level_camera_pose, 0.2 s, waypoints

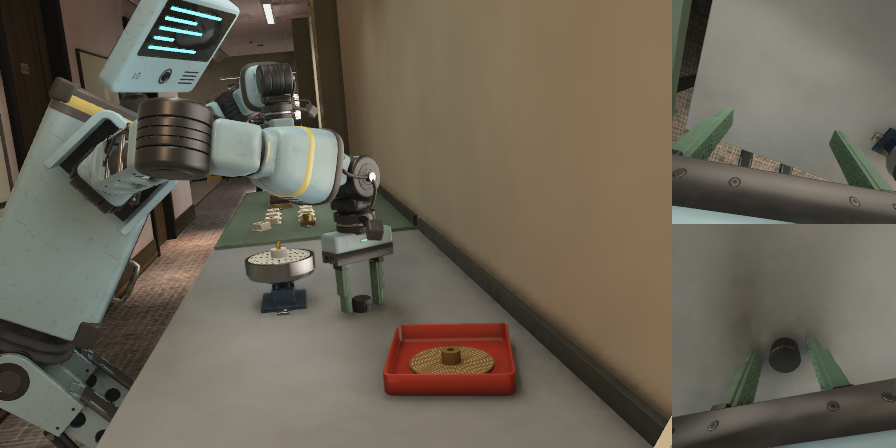R 15 317 1032, 0 100 -1, -85 -1 -53, 52. L -131 129 1469, 0 100 0, 27 0 -96, 110. Base. Camera 333, -2 17 98, 100 9 0
R504579508500600499415499447052 L467532617500600500527500404110 B500500500

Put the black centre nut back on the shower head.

R504579508499600498415499447012
